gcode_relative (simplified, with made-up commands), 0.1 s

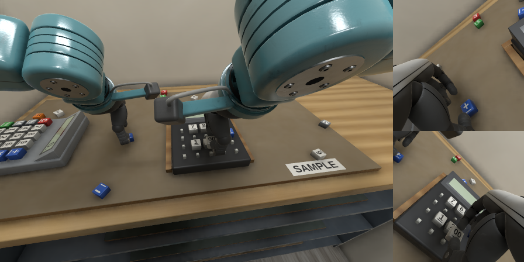R 478 -32 933, 0 0 -100, 99 15 0, 7, tips 18 31 106, 18 62 108, 7 44 62. L 549 173 894, 0 0 -100, -92 -40 0, 21, tips 16 -22 107, 17 -72 108, 7 -43 74. Base. Head 0 40. Camera 264 0 1142, 76 0 -64, 0 -100 0

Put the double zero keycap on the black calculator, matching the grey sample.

T1 G91 G1 X-0.1 Y0.0 Z-7.0 A0.0 B0.0 C0.8 S0.0
T2 G91 G1 X0.0 Y0.0 Z0.0 A0.0 B0.0 C0.0 S21.3
